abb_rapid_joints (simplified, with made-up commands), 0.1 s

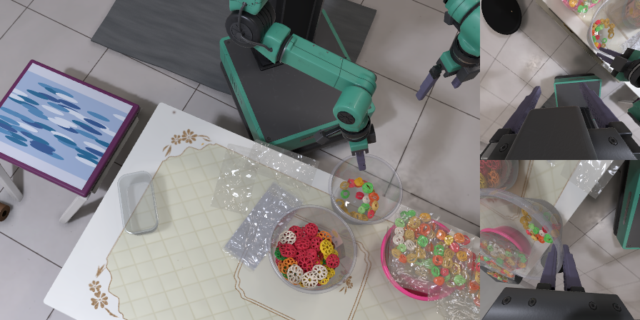R joints 6 10 -42 90 9 -67 -32, 440 -39 118, 29 21 -93, -93 30 -22, 10. L joints 61 52 -77 128 70 -93 74, 389 128 308, 0 0 -100, 0 -100 0, 80. Torso joints 593. Camera 753 -494 1282, -34 14 -93, 35 94 1
T_ROB_R: MoveAbsJ [5.9,10.1,-41.7,90.0,9.2,-66.8,-32.3], v10, fine, tool0;
T_ROB_R: g_MoveTo 9.7;
T_ROB_L: MoveAbsJ [60.9,51.7,-77.1,127.8,69.7,-92.6,73.6], v10, fine, tool0;
T_ROB_L: g_MoveTo 80.0;
Set_torso [592.6];

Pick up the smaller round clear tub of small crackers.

T_ROB_R: MoveAbsJ [5.8,11.2,-40.7,99.5,9.8,-75.6,-31.7], v400, fine, tool0;
T_ROB_R: g_MoveTo 7.4;
